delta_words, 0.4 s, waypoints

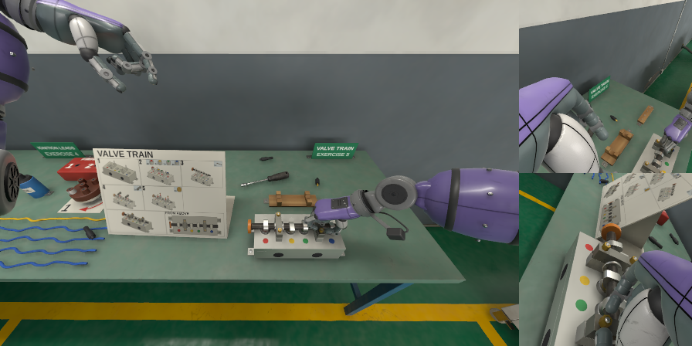R 179 466 261, -4 100 1, -96 -4 29, 9, tips 17 30 107, 18 65 108, 7 43 74, -10 40 66. L -224 87 344, 49 77 -40, -64 0 -77, 25, tips 15 -19 125, 15 -75 125, 6 -43 74, -10 -40 66. Base. Head 0 42. Camera 575, 0 67 74, 100 0 0

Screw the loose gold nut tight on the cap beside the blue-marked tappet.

R left 3 up 1 near 1 ccw 41 open 1i499500500m500501499r500500500 L right 0 close 1t500500500i500500500m500500500r500500500 B500500500 E500500
